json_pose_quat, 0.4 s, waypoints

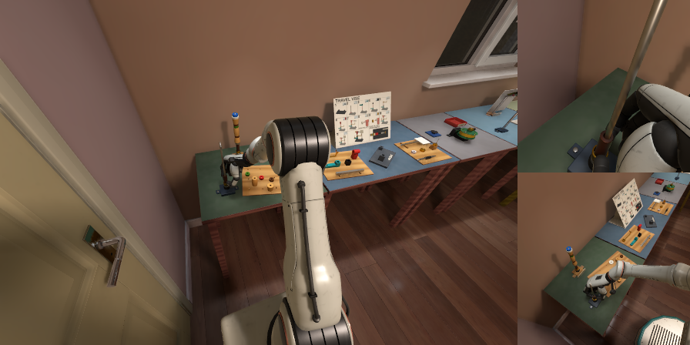R 712 47 54, -8 36 -93, 98 21 -1, 7, tips 24 45 155, 25 84 157, 9 63 94, -14 60 84, -30 58 76. Camera 21 128 738, 70 -25 -67, -34 -94 0
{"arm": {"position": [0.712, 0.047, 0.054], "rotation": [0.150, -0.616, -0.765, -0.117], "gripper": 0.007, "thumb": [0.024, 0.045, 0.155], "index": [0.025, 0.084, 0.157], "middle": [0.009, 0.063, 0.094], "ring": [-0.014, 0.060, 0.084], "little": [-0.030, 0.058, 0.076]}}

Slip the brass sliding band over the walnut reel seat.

{"arm": {"position": [0.712, 0.047, 0.051], "rotation": [0.149, -0.616, -0.764, -0.117], "gripper": 0.000, "thumb": [0.025, 0.048, 0.154], "index": [0.026, 0.081, 0.156]}}
